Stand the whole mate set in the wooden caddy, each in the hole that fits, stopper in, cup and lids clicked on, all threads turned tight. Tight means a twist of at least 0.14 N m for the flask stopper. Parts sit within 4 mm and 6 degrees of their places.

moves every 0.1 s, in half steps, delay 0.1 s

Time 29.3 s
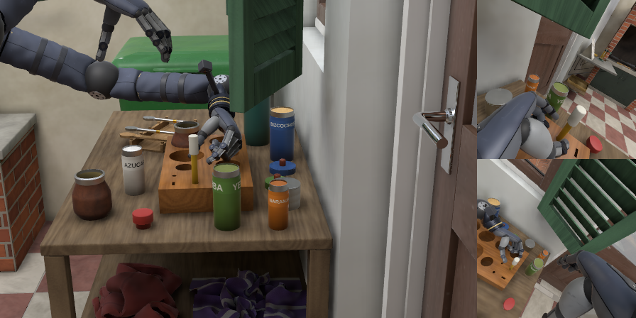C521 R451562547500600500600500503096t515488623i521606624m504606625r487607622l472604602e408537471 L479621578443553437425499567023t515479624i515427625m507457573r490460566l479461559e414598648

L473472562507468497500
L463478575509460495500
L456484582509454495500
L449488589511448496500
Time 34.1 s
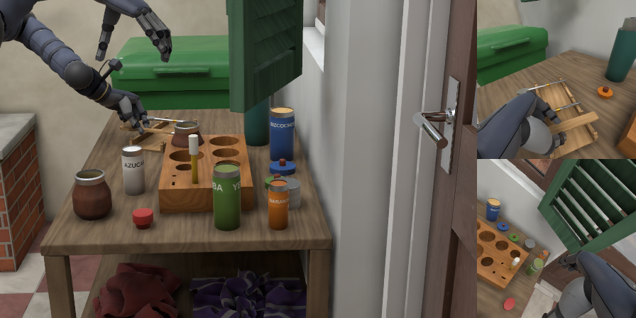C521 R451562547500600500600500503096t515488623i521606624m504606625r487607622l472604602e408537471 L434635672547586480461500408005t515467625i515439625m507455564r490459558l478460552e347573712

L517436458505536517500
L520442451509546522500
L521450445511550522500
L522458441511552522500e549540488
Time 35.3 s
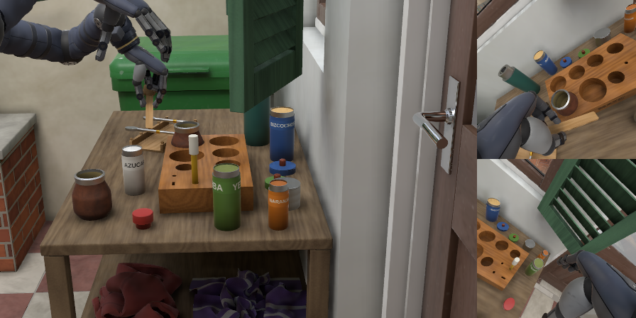C521 R451562547500600500600500503096t515488623i521606624m504606625r487607622l472604602e409537471 L445609635487599498402487489005t515467625i515439625m507455564r490458558l478460552e383587698

L516476432526550504500
L516476432526552500500e569462449
L515478434527552498500e560452455
L515480434525550496500e553464450
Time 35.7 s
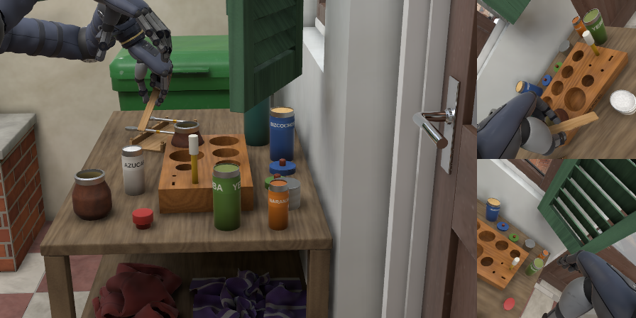C521 R451562547500600500600500503096t515488623i521606624m504606625r487607622l472604602e408537471 L449603621488596523405482524005t515467625i515439625m507455564r490458558l478460552e400583686

L513486433525550494500e547476447
L513490433526550492500
L513492433524550488500
L511492433521550485500
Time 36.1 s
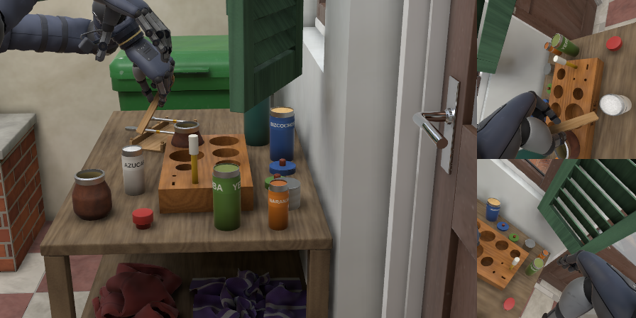C521 R451562547500600500600500503096t515488623i521606624m504606625r487607622l472604602e408537471 L452600607506590544419478555005t515467625i515439625m507455564r490458558l478460552e411577674

L509494435519550483500
L511494435519550481500
L511498435518550479500
L511504437514550476500
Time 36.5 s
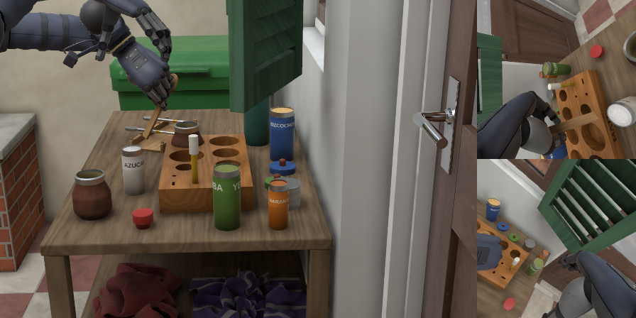C521 R451562547500600500600500503096t515488623i521606624m504606625r487607622l472604602e408537471 L456598593535579550442477578005t515467625i515439625m507455564r490458558l478460552e417574665

L511514437511552473500
L512524439509550473500e499524494
L512534441507548473500e494534497
L511542445504546474500
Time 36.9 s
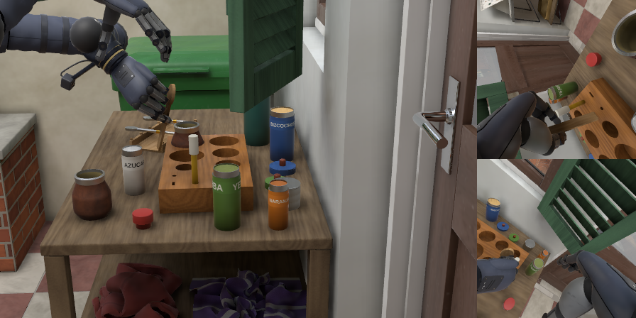C521 R451562547500600500600500503096t515488623i521606624m504606625r487607622l472604602e408537471 L460602578567565537471478593005t515467625i515439625m507455564r490458558l478460552e418575661

L510546453502540478500
L508546465499532484500
L505540481498520489500
L503532492
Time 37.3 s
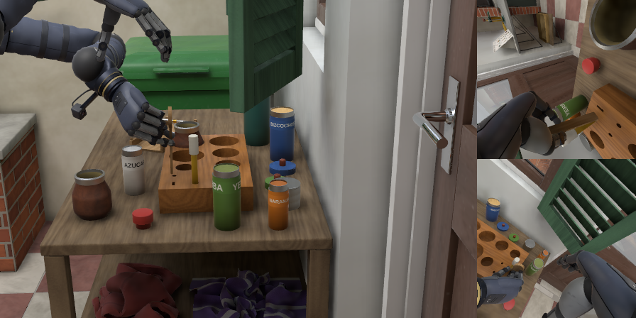C521 R451562547500600500600500503096t515488623i521606624m504606625r487607622l472604602e408537471 L463611568583553517494479597005t515467625i515439625m507455564r490458558l478460552e416583661

L500518498498504498500
hold
hold
hold
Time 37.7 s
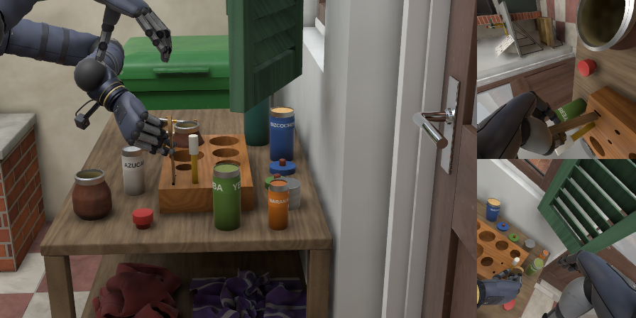C521 R451562547500600500600500503096t515488623i521606624m504606625r487607622l472604602e408537471 L463614567584552514496479598005t515467625i515439625m507455564r490458558l478460552e415586662

L500500500498496502500
L498500500498494502500
L498502500498496500500
L498504500
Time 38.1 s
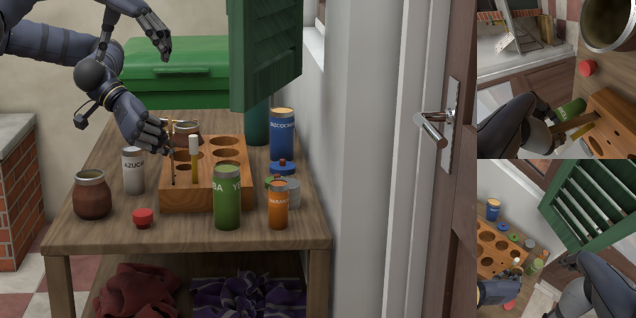C521 R451562547500600500600500503096t515488623i521606624m504606625r487607622l472604602e408537471 L463614567584552516493481598005t515467625i515439625m507455564r490458558l478460552e415586662

L500506502
L500506500
L501504494
L500504490
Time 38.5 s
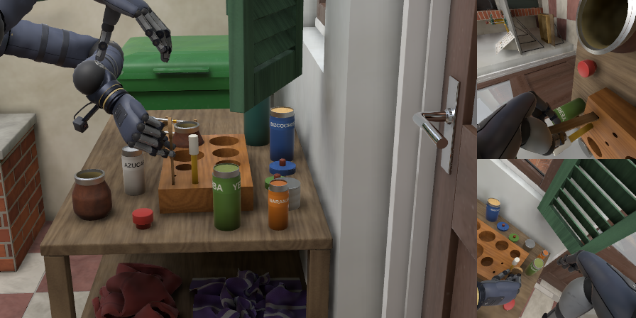C521 R451562547500600500600500503096t515488623i521606624m504606625r487607622l472604602e408537471 L463615567584552516493481598005t515467625i515439625m507455564r490458558l478460552e414587662

L499504494498500500500
L499506504492500501500
L500506514484500499500
L499504520480500499500
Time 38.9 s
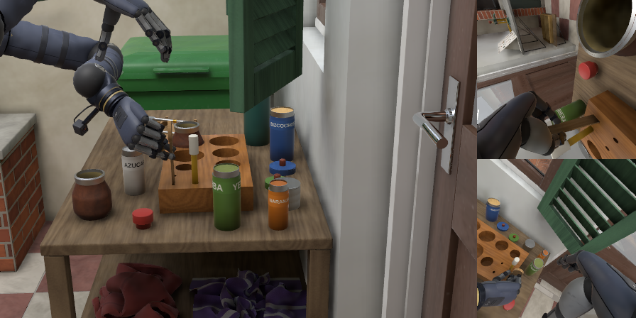C521 R451562547500600500600500503096t515488623i521606624m504606625r487607622l472604602e408537471 L463616567584553514493485599005t515467624i515439625m507455564r490458558l478460552e414589662

L498504522478500498500
L499506520478500498500
L500504514486500500500
hold
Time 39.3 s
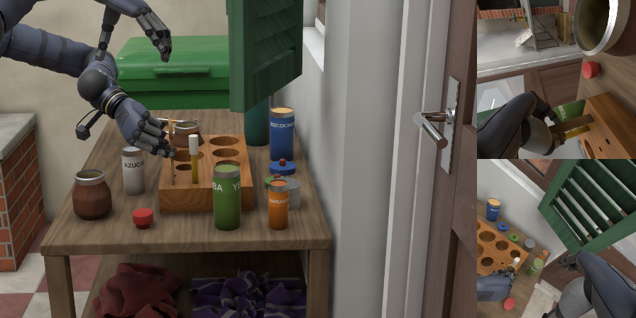C521 R451562547500600500600500503096t515488623i521606624m504606625r487607622l472604602e408537471 L462618571584554506493501600005t515467625i515439625m507455564r490458558l478460552e408594670

hold
hold
L500508500
L500516500
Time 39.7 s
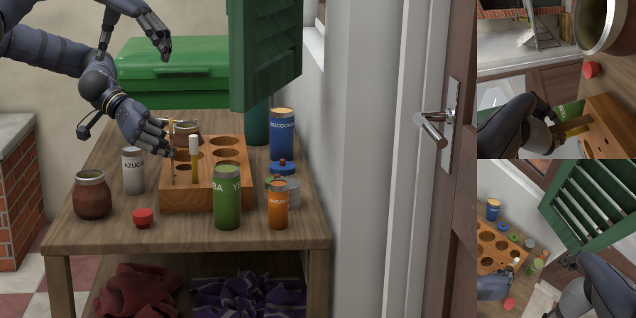C521 R451562547500600500600500503096t515488623i521606624m504606625r487607622l472604602e408537471 L463618571584554505493502600005t515467625i515439625m507455564r490458558l478460552e407595671

L498520500
L498520498500500498500
L500522498
L500522500
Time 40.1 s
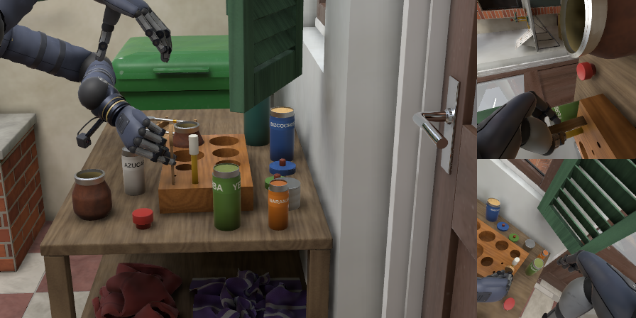C521 R451562547500600500600500503096t515488623i521606624m504606625r487607622l472604602e408537471 L462623571585553505493501600005t515467625i515439625m507455564r490458558l478460552e405598670

L500520500500498500500
L500516500
L498510500
hold
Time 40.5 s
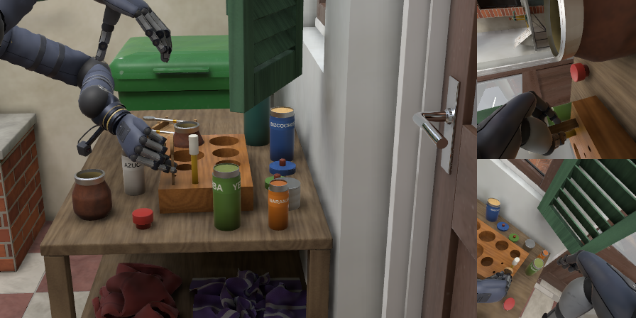C521 R451562547500600500600500503096t515488623i521606624m504606625r487607622l472604602e408537471 L463626571585553506492501600005t515467625i515439625m507455564r490458558l478460552e404600670

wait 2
L502500500t502494499i501505499l500499500
Lt500498500i500502500l500499500
Lt500501500i500499500l500501500
L500500500t500502500i500498500l500501500
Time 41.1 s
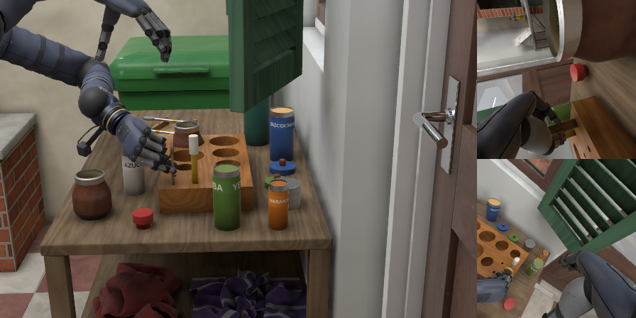C521 R451562547500600500600500503096t515488623i521606624m504606625r487607622l472604602e408537471 L462626571585553506492501600005t515467625i515438626m507455564r490458558l478459552e404600670

Lt500503500i500497500
L500498500t500504500i499496500
Lt501508500i500493500m500499503r500500503l501501503
Lm500499504r500500504l501501504
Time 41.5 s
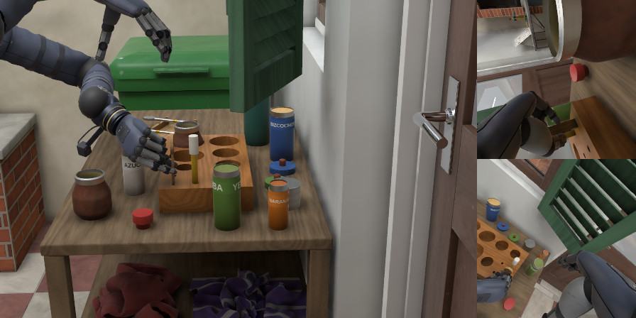C521 R451562547500600500600500503096t515488623i521606624m504606625r487607622l472604602e408537471 L462626571585553506492501600010t514470625i515435626m507455564r490458558l478460552e404600670

Lm499500505r500501503l501500503
Lm499502507r500500502l500500502
L498498500t500499500i500502500r500500502l500500502
L486494500m500501504r500500502l500501502
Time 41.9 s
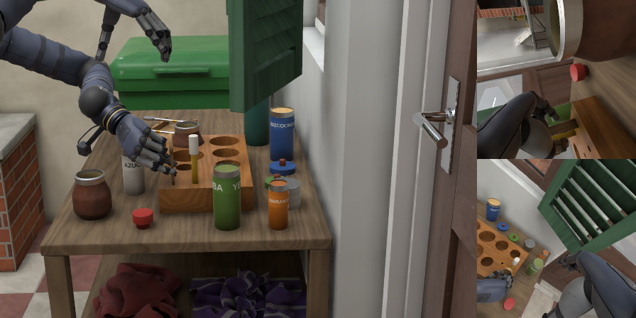C521 R451562547500600500600500503096t515488623i521606624m504606625r487607622l472604602e408537471 L462626571585553506492501600019t515476625i515429626m506456570r490459562l479461556e404600670

L474486500m500500502r500500502l500500502e501494506
L467474505r500500502l500500502
L463464512500502502500
L458460534499504504500
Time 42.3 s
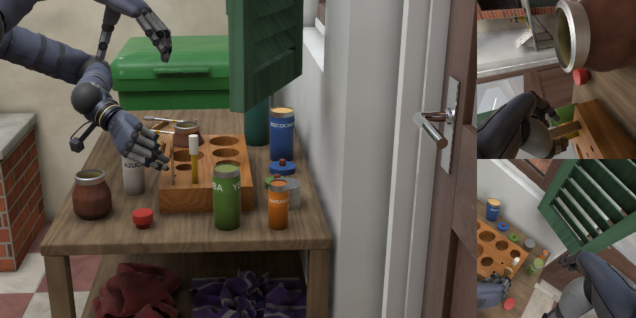C521 R451562547500600500600500503096t515488623i521606624m504606625r487607622l472604602e408537471 L458623571585553506492501600017t515475625i516431626m506457574r490459564l478461559e404599671

L454462559499506508500r500501501
L445474584500510510500
L440486602502512512500
L442494614500514514500
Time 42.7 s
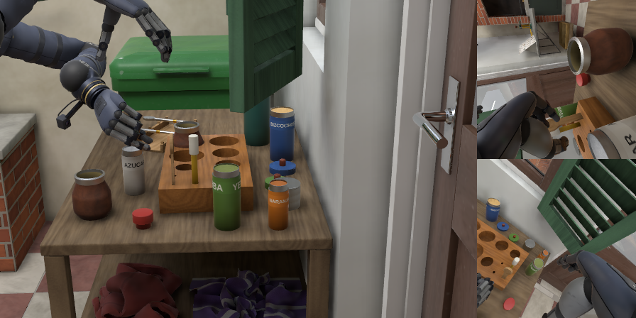C521 R451562547500600500600500503096t515488623i521606624m504606625r487607622l472604602e408537471 L445615586581558500499501600017t515475625i516431626m506457574r490460566l478461560e392588691

L448500617500514514500
L457504608502512514500
L468510596502512512500e394424553
L477512589502510512500e405438537
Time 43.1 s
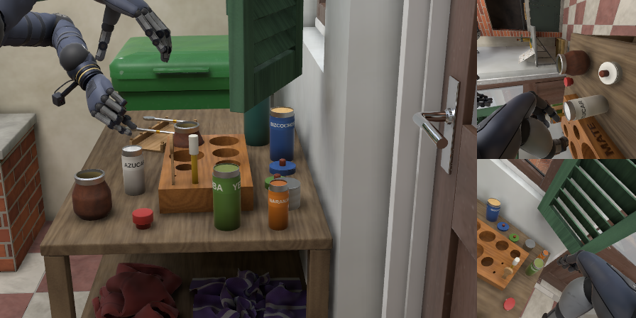C521 R451562548500600500600500503096t515488623i521606624m504606625r487607622l472604602e408537471 L435615607576565494507501600017t515475625i516431626m506457574r490460566l478461560e372575707

L486512585502508511500e417458523
L491514580500508510500
L493518580500508510500
L497522589502510511500
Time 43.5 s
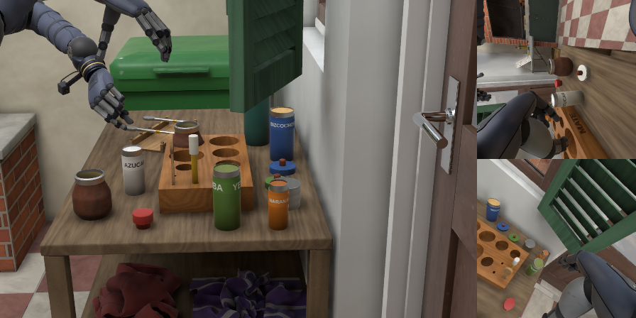C521 R451562547500600500600500503096t515488623i521606624m504606625r487607622l472604602e408537471 L431618625570571489514501599017t515475625i516431626m506457574r490460566l478461560e353565713

L500522597502512511500
L505522606502512511500
L511524615504512513500
L518528621504514513500
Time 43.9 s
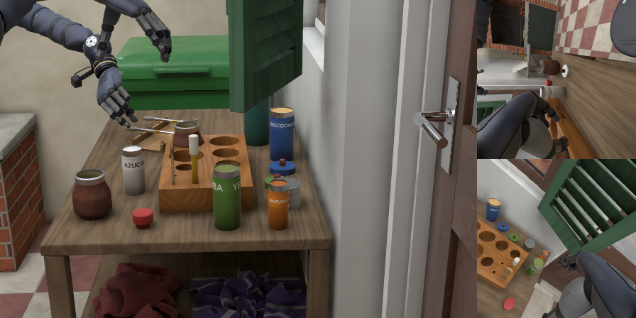C521 R451562547500600500600500503096t515488623i521606624m504606625r487607622l472604602e408537471 L430623647563576485522501598017t515475625i516431626m506457574r490460566l478461560e342562713

L526530622504514513500
L530530614506512513500
L532530601506512511500
L528530578505508509500
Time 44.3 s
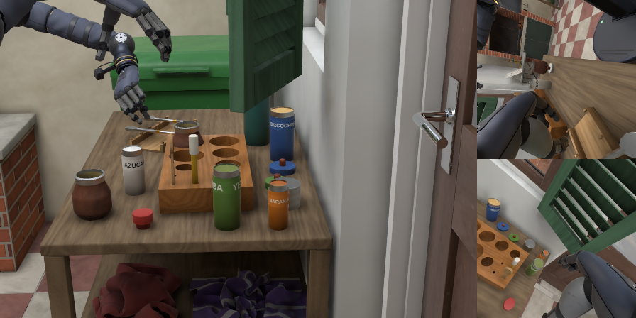C521 R451562547500600500600500503096t515488623i521606624m504606625r487607622l472604602e408537471 L435630673554582481532501595017t515475625i516431626m506457574r490460566l478461560e346563713

L518530548503504507500
L510524524504502503500
hold
hold
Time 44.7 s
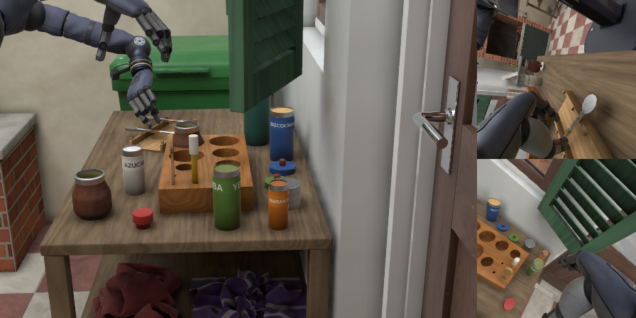C521 R451562548500600500600500503096t515488623i521606624m504606625r487607622l472604602e408537471 L439636685549585480536501593017t515475625i516431626m506457574r490460566l478461560e354566712

hold
L500508498t500493500i500506500
L498516498
L498522498t500493500i500507500
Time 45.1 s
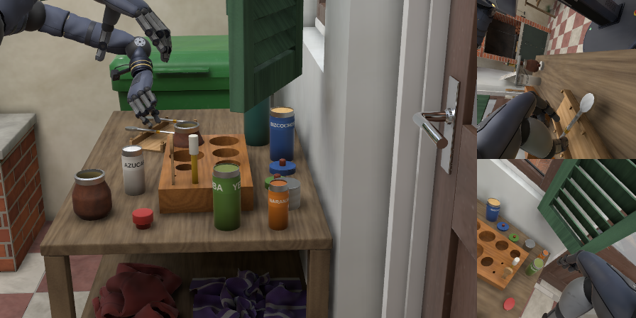C521 R451562547500600500600500503096t515488623i521606624m504606625r487607622l472604602e408537471 L439636685549585481536500593015t515474625i516432626m506457574r490460566l478461560e355566712

L498522498t500494499i500507499
L500520498t500494500i501507500
L500516500t500495500i501506500
L500510500t500496500i501505500
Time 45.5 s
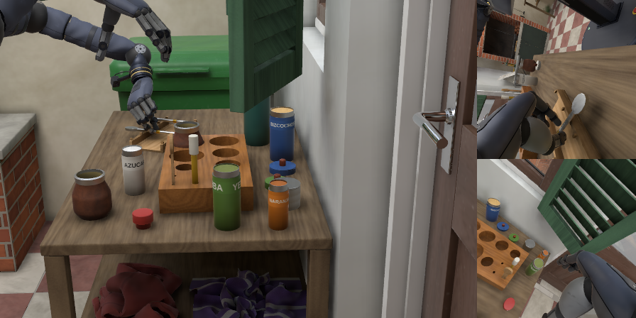C521 R451562547500600500600500503096t515488623i521606624m504606625r487607622l472604602e408537471 L439642684549585481536500593000t515465625i516442626m506457574r490460566l478461560e356568712

Lt500494500i500505500
Lt500496498i500505498
Lt501494497i501507497m500500497r500500497l501500498
Lt500498498i500503498
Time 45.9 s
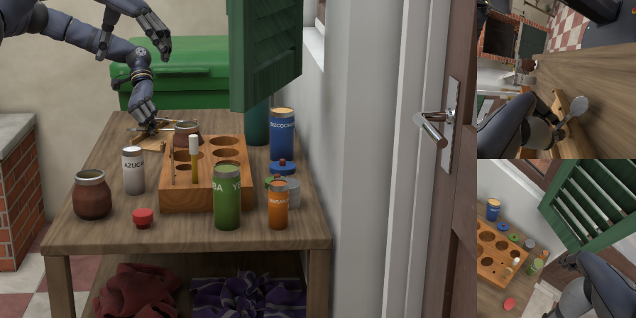C521 R451562547500600500600500503096t515488623i521606624m504606625r487607622l472604602e408537471 L439643684549585481536500593000t515461625i516446626m506457574r490460566l478461560e356568712

Lt500495499i501505499m500500497r500500497l501500497
Lm500500497r500500497l500500498
Lt500500501i500500501m500500503r500500503l500500502
hold
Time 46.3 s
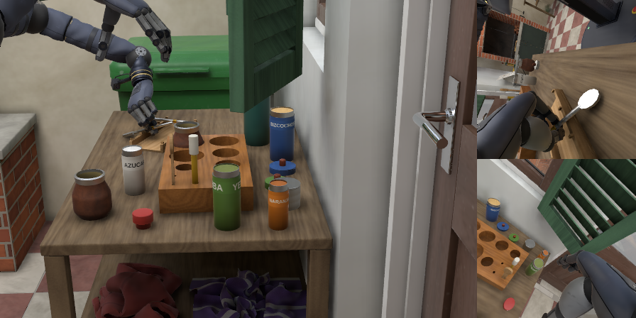C521 R451562547500600500600500503096t515488623i521606624m504606625r487607622l472604602e408537471 L439643684549585481536500593000t515460624i517448625m506457570r490460562l479461557e356568712

Lt501496498i501505498m500500502r500500502l500500501
Lt500494498i501508497m500500497r500500497l500500498
Lt500492498i501508497
Lm500500497r500500497l501499497
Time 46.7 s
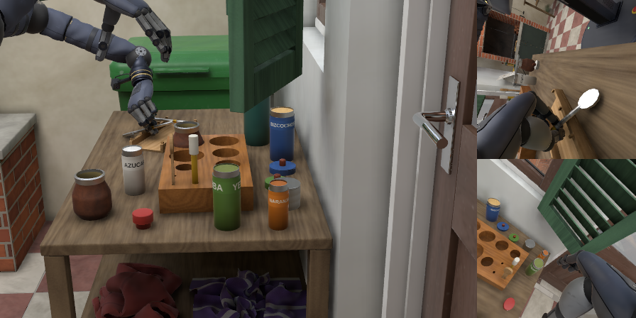C521 R451562547500600500600500503096t515488623i521606624m504606625r487607622l472604602e408537471 L439643684549585481536500593000t515460624i517449625m506457571r491460563l479461557e356568712

Lm500500497r500500497
Lm500500497l501499498
Lm500500497r499499497l500500498
Lm500500497l500500498
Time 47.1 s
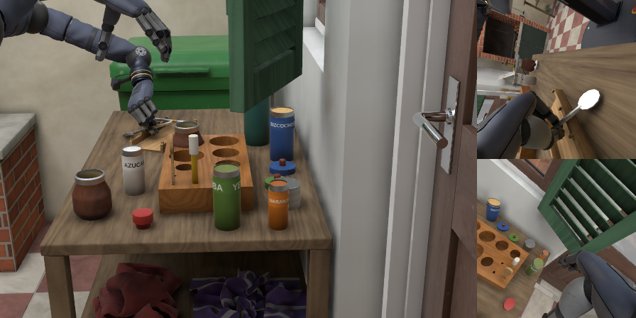C521 R451562547500600500600500503096t515488623i521606624m504606625r487607622l472604602e408537471 L439643684549585481536500593000t515459624i517448625m506457568r491460560l479460555e356568712

Lm500499498l500499498
Lm500499498r500499499
Ll500499499
Lr500498499
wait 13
Lt501497499i501504499
Lt499500500i500501500
Lt500502500i500499500
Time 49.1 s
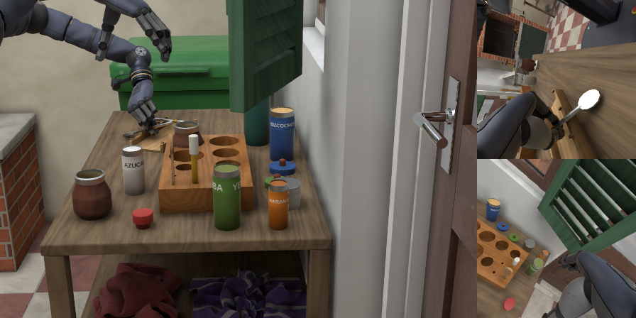C521 R451562547500600500600500503096t515488623i521606624m504606625r487607622l472604602e408537471 L439643684549585481536500593000t515459624i517448626m506456564r490457557l478459552e356568712

Lt500503500i500498500
Lt500503500i499496500
Lt500507500i498486501m500500502r500500502l500500502
Lt500511499i497481499m500501505r500502504l500501504
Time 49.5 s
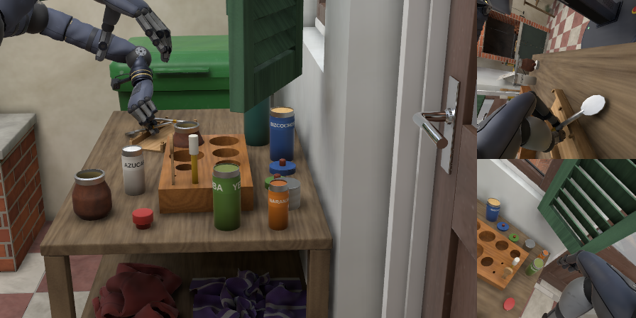C521 R451562547500600500600500503096t515488623i521606624m504606625r487607622l472604602e408537471 L439643684549585481536500593000t515463625i517449625m506456564r490457557l478459552e356568712

Lt500508499i499488498m500501507r500501504
Li500496499m500501504r500502506l500500503
Lt501500500m500501503l501502503
Lm500500502l501501503
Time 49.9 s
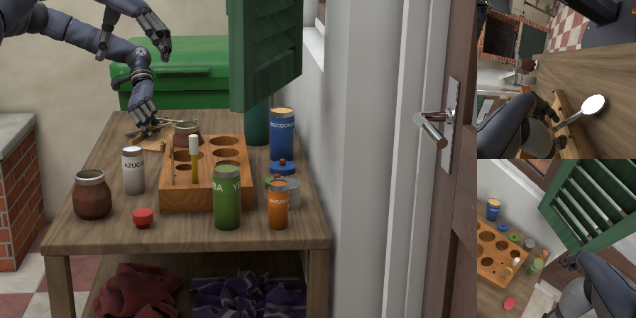C521 R451562547500600500600500503096t515488623i521606624m504606625r487607622l472604602e408537471 L439643684549585481536500593013t515472624i515433625m506457571r490459562l478460556e356568712

Lm500500502r500500502
Lm500499502
Ll500500501
hold
L498498502498502498500t500497499i500503499
L493498505495508491500t501484496i502516496m500500499r500500498l500500499
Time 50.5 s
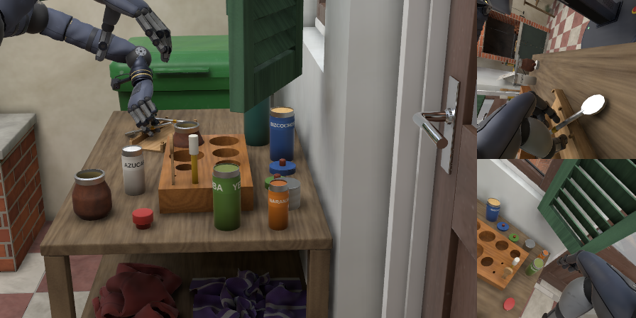C521 R451562547500600500600500503096t515488623i521606624m504606625r487607622l472604602e408537471 L439643684549585481536500593012t515472624i515434625m506457573r490460566l479461559e356568712

L490498509492510485500t500497499i500504499m500500501r500500499l501500500
L488496508491512482500t501485495i502514495m500500499r500500498l500500498
L488496508493512483500t499507502i499494502m500500501r500500501l500500501
L491496507493512483500t500495499i501505499m500500499r500500499l500500499
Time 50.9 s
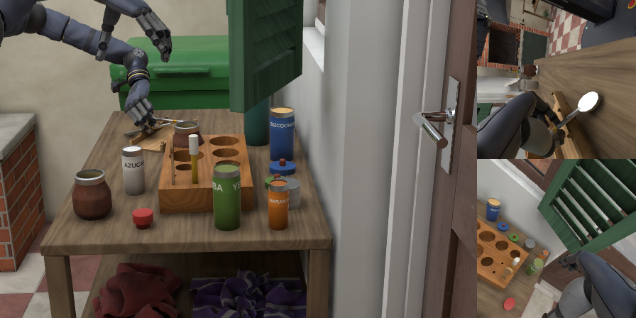C521 R451562547500600500600500503096t515488623i521606624m504606625r487607622l472604602e408537471 L437642686556579473542501591000t516463622i516444623m506457574r490460565l479461559e354568712

L493498505494510487500t501489496i502511496m500500497r500500497l501500497
L495500503t501486496i502513495r500500497l501500497
Lt500495499i500503499m500500497r500500497l501499497
Lt500501501i499498501m500500497r500500497l501499498
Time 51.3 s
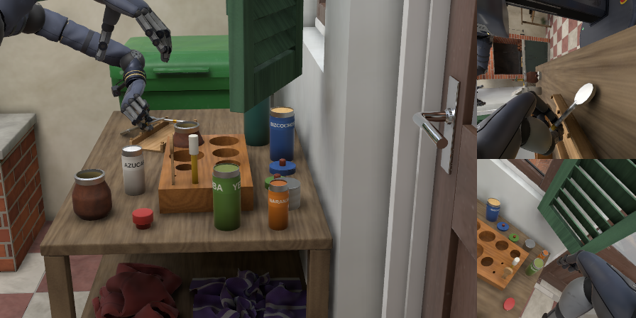C521 R451562547500600500600500503096t515488623i521606624m504606625r487607622l472604602e408537471 L436641687560572466549500587000t516457621i517450622m506456571r490460562l479461556e353568712

Lt500504501i499496501m500500497l500500498
Li499496501m500500498
Lt500507502i499493502m500500502r500500502l500501502
Lt500510502i499490502m500500505r500500504
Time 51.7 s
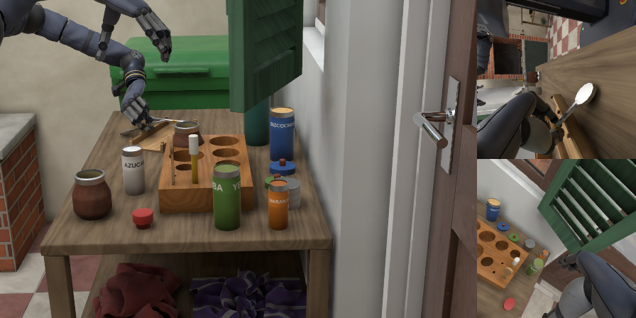C521 R451562547500600500600500503096t515488623i521606624m504606625r487607622l472604602e408537471 L436641687560572466548500587000t515461622i517446623m507456568r490460560l479460554e353568712

Lt500510502i499490502m500500505l500500505
Li499494501m500501503l500500504
Lm500500502r500500502l500500502
Ll500500501
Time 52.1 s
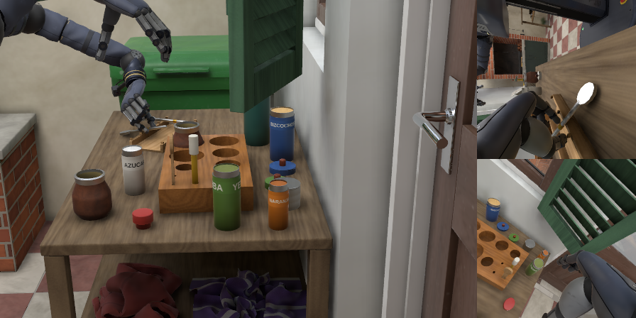C521 R451562547500600500600500503096t515488623i521606624m504606625r487607622l472604602e408537471 L436641687560572466548500587010t515471624i515435625m507457573r490460564l479461559e353568712

Lr500500502
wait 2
L498490502
L493484503502500502500
L485484508503500505500
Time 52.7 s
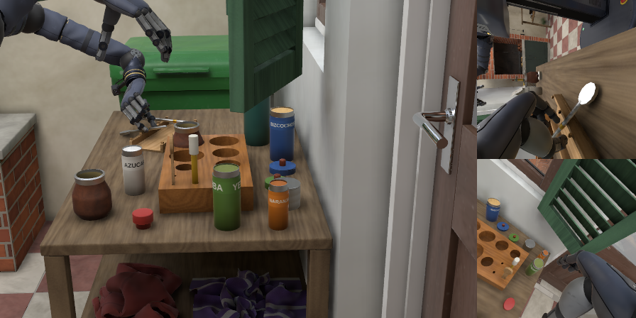C521 R451562547500600500600500503096t515488623i521606624m504606625r487607622l472604602e408537471 L435640687560572467548500588012t515472624i515435626m507456574r490460566l479461560e353567712

L478488511505502509500
L476496512504502511500
L476504512505502509500
L482512509503502507500
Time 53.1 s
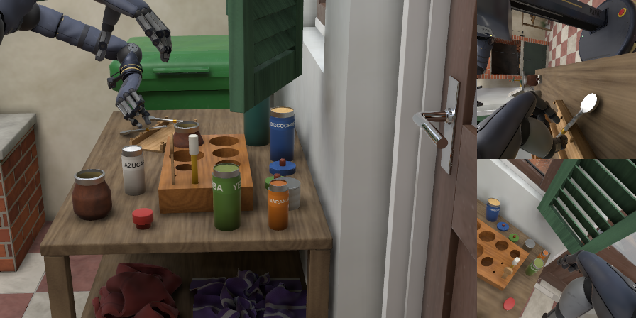C521 R451562547500600500600500503096t515488623i521606624m504606625r487607622l472604602e408537471 L430638689555577468549500587012t515472624i515435626m507456574r490460566l479461560e350566713

L491518505
L496522501502500502500
L498522500
L500512500
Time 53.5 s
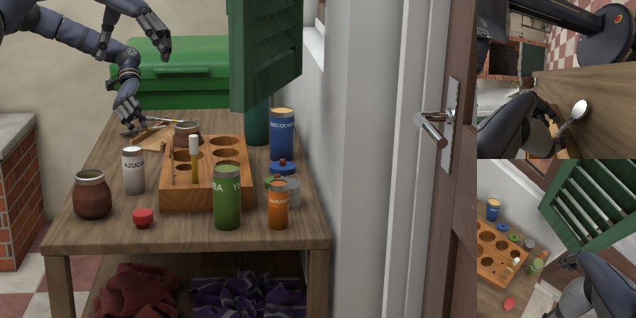C521 R451562547500600500600500503096t515488623i521606624m504606625r487607622l472604602e408537471 L428642690553579469550500587012t515472624i515435626m507456574r490460566l479461560e350566713

hold
hold
L500500500t500495500i500505500
hold
Lt500495500i501506500
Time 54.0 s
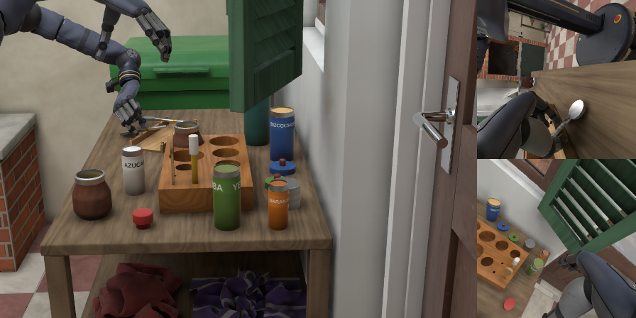C521 R451562547500600500600500503096t515488623i521606624m504606625r487607622l472604602e408537471 L428643690553579469550500587009t515470625i515437626m507456574r490460566l479461560e351567713

Lt500495500i501506500
Lt500495500i501506500
Lt500495500i501506500
Lt500495500i501506500
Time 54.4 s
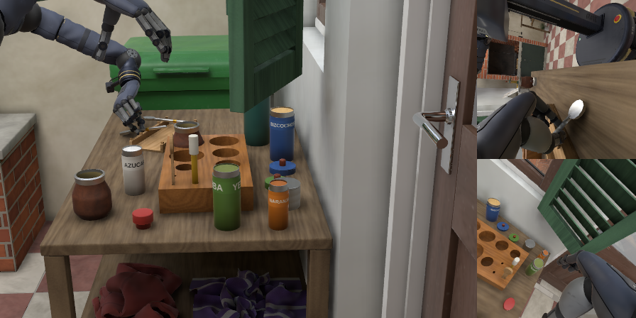C521 R451562547500600500600500503096t515488623i521606624m504606625r487607622l472604602e408537471 L428643690553579469550500587000t515464625i516443626m507456574r490460566l479461560e351567713

Lt500497499i500504499
Lt501493497i501508496m500500497r500499498l500500498
Lr500500497l501500497
Lt501490497i502509497m500500497
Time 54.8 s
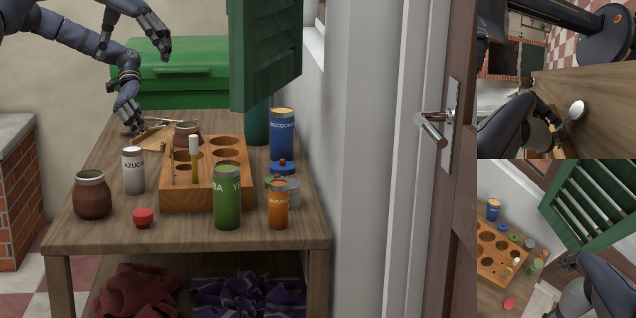C521 R451562547500600500600500503096t515488623i521606624m504606625r487607622l472604602e408537471 L428643690553579469550500587000t515463624i516446625m507456573r490460565l478461559e351567713

Lt500494499i501505499m500500497r500500497l501499497
Lm500500497r500500497
Lt499502501i499497501m500500504r499500503l500500503
Lt500498499i500501499m500500504r499500503l500501503
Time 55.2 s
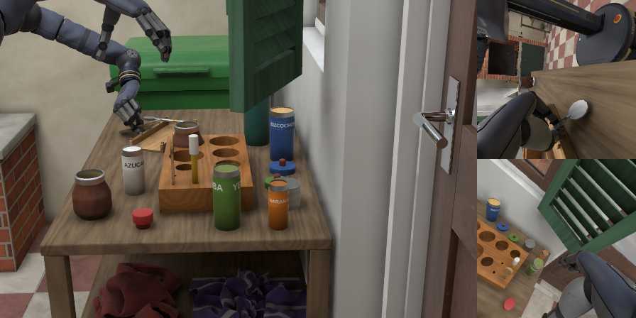C521 R451562547500600500600500503096t515488623i521606624m504606625r487607622l472604602e408537471 L428643690553579469550500587000t516460624i517449625m507456569r491460561l479460555e351567713

Lt500499499i500500499m500500503r500500502l500500502
Lt500499500i500499500r500500501
Lt500505501i499494501l500500501
Lt500513501i499486501m500500501
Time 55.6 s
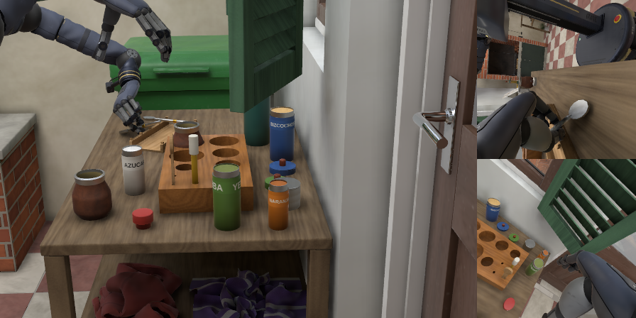C521 R451562547500600500600500503096t515488623i521606624m504606625r487607622l472604602e408537471 L428643690553579469550500587000t515461624i517447625m507456573r490460565l479460558e351567713

Lt500520500i499480500r500500501
Li499484500
hold
Lt500503500
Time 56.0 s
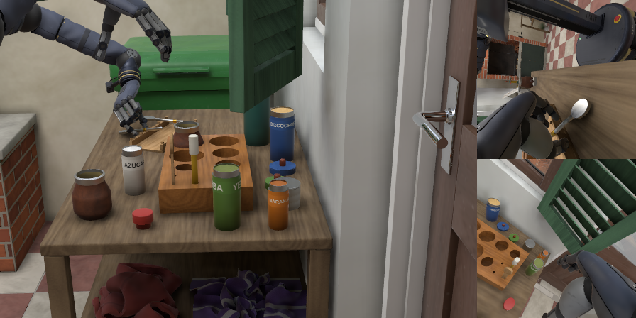C521 R451562547500600500600500503096t515488623i521606624m504606625r487607622l472604602e408537471 L428643690553579469550500587023t515479624i515427625m507456574r490460566l479461559e351567713

hold
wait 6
L493496503
L488492508502502502500
L484490513503504505500
